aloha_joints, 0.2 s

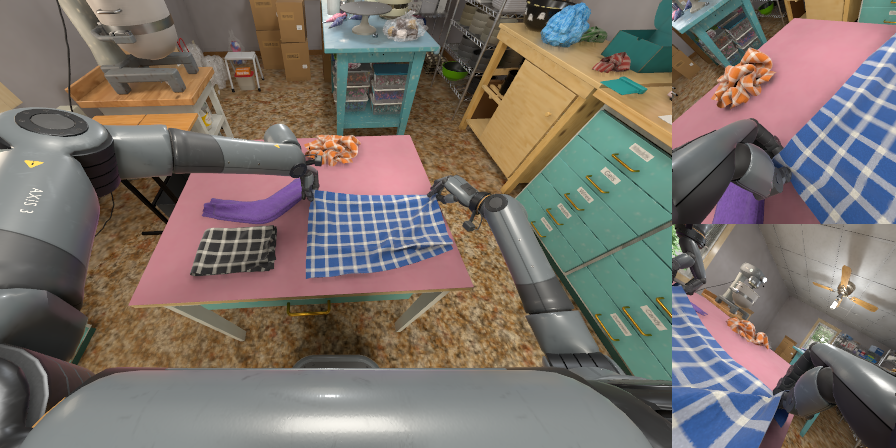R joints 4 36 1 96 78 -37 -39, 632 -322 153, 46 31 -83, 76 34 55, 0, tips 14 42 123, 24 51 125, 6 54 126, -13 47 121. L joints 85 47 -101 89 87 -45 52, 617 79 158, -38 -6 -93, -91 23 35, 0, tips 16 -45 120, 24 -57 124, 6 -56 123, -13 -53 121. Torso joints 640. Base. Head 0 54. Camera 123 0 701, 58 0 -81, 0 -100 0
[1.479, 0.814, -1.758, 1.552, 1.512, -0.791, 0.903, 0.00, 0.016, -0.045, 0.120, 0.024, -0.057, 0.124, 0.006, -0.056, 0.123, -0.013, -0.053, 0.121, 0.069, 0.633, 0.009, 1.668, 1.356, -0.646, -0.675, 0.00, 0.014, 0.042, 0.123, 0.024, 0.051, 0.125, 0.006, 0.054, 0.126, -0.013, 0.047, 0.121, 0.640, 0.000, 0.000, 0.000, -0.001, 0.949]

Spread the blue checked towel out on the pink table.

[1.478, 0.814, -1.757, 1.550, 1.513, -0.791, 0.901, 0.00, 0.021, -0.069, 0.107, 0.023, -0.039, 0.116, 0.006, -0.049, 0.120, -0.013, -0.053, 0.121, 0.093, 0.629, 0.001, 1.642, 1.355, -0.645, -0.679, 0.00, 0.022, 0.077, 0.105, 0.022, 0.029, 0.114, 0.006, 0.041, 0.119, -0.013, 0.048, 0.121, 0.640, 0.000, 0.000, 0.000, -0.001, 0.947]
